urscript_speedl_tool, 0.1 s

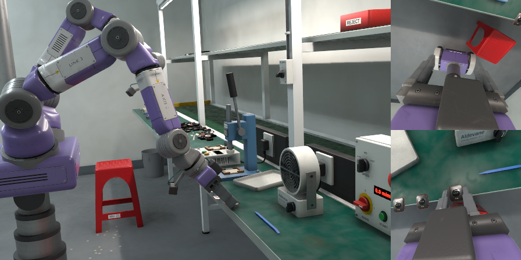R 69 374 1083, 62 77 15, 24 0 -97, 32. L -143 213 1423, 0 100 0, 24 0 -97, 94. Camera 397, -1 16 99, 100 6 0

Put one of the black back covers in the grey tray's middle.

speedl(in_tool([0.061, 0.001, -0.002, 0.00, 0.00, 0.00]), a=5) # right
rq_move(171) # right
speedl(in_tool([0.000, 0.000, 0.000, 0.00, 0.00, 0.00]), a=5) # left
rq_move(0) # left
